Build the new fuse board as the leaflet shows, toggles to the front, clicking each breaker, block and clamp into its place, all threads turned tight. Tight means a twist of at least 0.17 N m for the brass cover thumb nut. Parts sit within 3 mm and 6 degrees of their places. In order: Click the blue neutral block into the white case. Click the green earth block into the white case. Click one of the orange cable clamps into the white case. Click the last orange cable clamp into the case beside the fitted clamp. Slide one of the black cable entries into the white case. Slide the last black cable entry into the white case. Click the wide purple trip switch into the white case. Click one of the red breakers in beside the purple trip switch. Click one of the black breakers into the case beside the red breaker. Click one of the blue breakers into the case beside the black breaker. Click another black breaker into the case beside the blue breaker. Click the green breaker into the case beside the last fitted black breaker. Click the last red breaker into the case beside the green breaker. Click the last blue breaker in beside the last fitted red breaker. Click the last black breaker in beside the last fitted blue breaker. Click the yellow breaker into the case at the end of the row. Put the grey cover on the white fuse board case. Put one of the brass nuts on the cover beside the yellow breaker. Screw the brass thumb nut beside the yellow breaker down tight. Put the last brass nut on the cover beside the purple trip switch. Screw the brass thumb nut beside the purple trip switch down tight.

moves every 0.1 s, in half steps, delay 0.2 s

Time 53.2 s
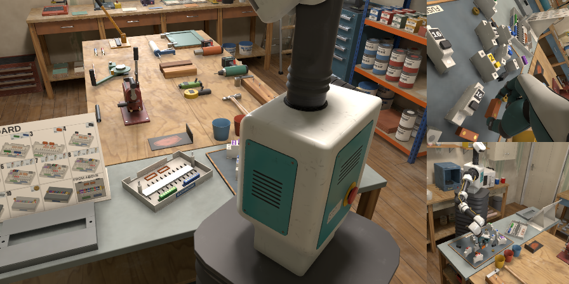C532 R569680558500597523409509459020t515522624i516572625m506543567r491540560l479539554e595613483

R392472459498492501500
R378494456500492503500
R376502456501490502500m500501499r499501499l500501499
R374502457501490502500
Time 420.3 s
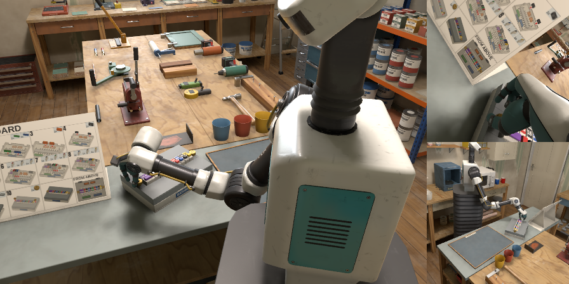C532 R427682486500600501429500570011t517530624i515568625m506544574r490540566l478540559e517653438

R500498507t499494501
R491498521
R497498524
R512498524
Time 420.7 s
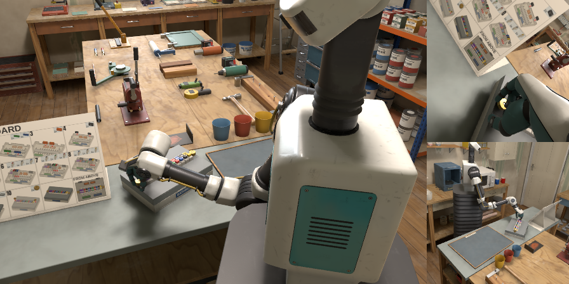C532 R432682482500600500429499570014t515527624i516568626m506544574r490540566l478540559e522655436

R520498525
R508498529i499500500
R488498528i499497499
R475496513
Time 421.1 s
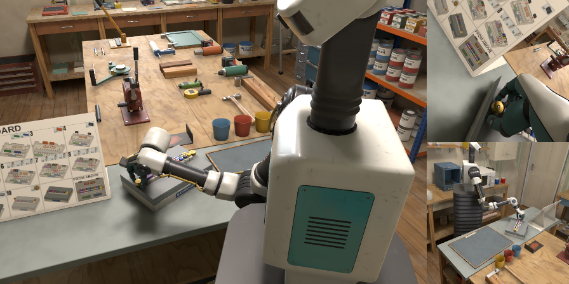C532 R433682486500600501429500570017t515526624i515571626m506544574r490540566l478540559e523654440

R473496497i500499500
R475496489t501504500
R473496492t503507500
R473496500t504510499
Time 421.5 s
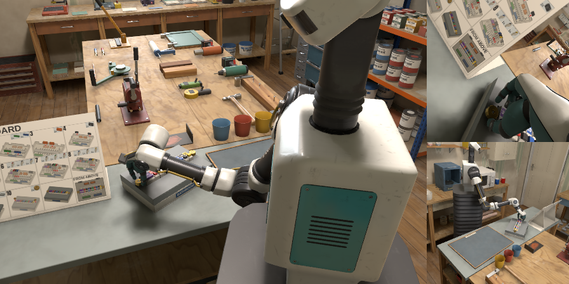C532 R431682490501600500429500570021t512520625i515568625m506544574r490540566l478540559e520652441

R478496503t504513499
R498496487t503514498
R521496463t500513498
R543496453t499508498
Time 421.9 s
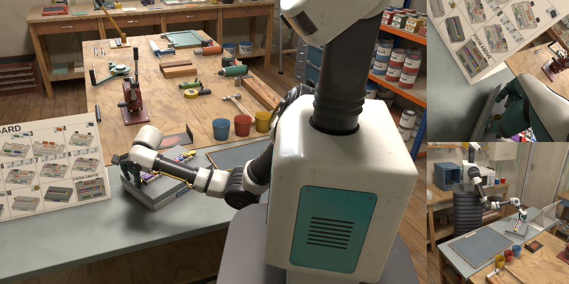C532 R426682489500600500429500570022t517520625i515568626m506544574r490540566l478540559e515651439

R550496460t498498500
R530496484t498494501
R503498508
R491498521
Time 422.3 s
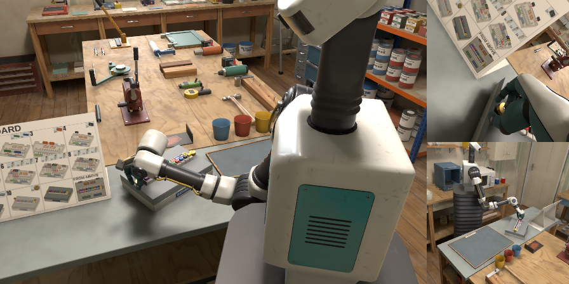C532 R432682482500600501429499570010t516531623i515569626m506544574r490540566l478540559e522655436

R497498524
R512498524
R521496522
R512496516
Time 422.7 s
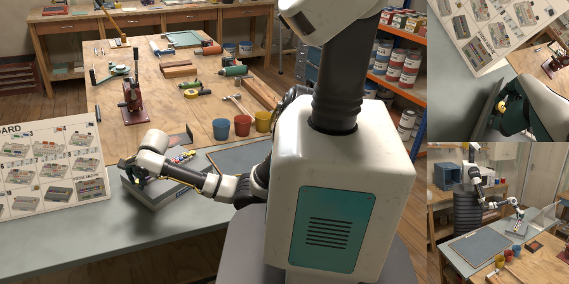C532 R432682484500600500429500570015t515526624i516567625m506544574r490540566l478540559e522654438

R497498510
R490496503i500496499
hold
Ri500499500
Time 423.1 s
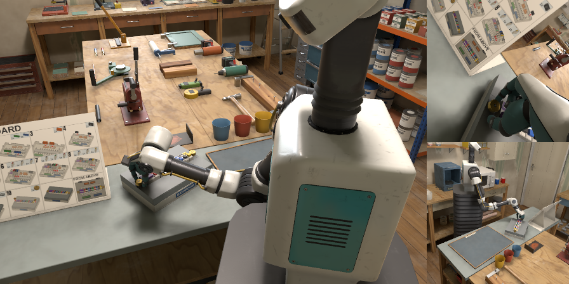C532 R433682488500600500429500570016t515526624i515569626m506544574r490540566l478540559e523653441

Ri500501500
hold
R500498500500478500500t500499500
R500498500500436500500
